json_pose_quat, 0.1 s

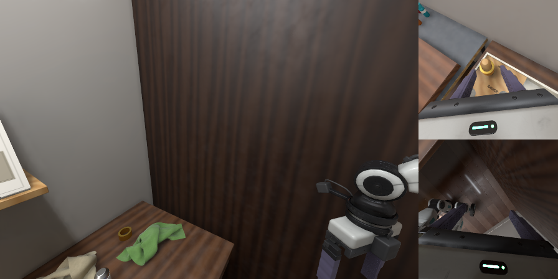R 327 -389 958, 0 0 -100, 0 -100 0, 128. L 18 856 913, 3 58 -82, 100 -5 0, 72. Base. Head -14 14. Camera 160 -23 1356, 94 -24 -25, -25 -97 0
{"right": {"position": [0.327, -0.389, 0.958], "rotation": [0.002, 1.000, 0.000, 0.001], "gripper": 0.128}, "left": {"position": [0.018, 0.856, 0.913], "rotation": [0.209, -0.692, -0.655, -0.219], "gripper": 0.072}, "base": [0.000, 0.000, 0.000], "head": [-0.250, 0.251]}

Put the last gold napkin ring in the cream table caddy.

{"left": {"position": [0.031, 0.823, 0.928], "rotation": [0.200, -0.708, -0.638, -0.227]}}
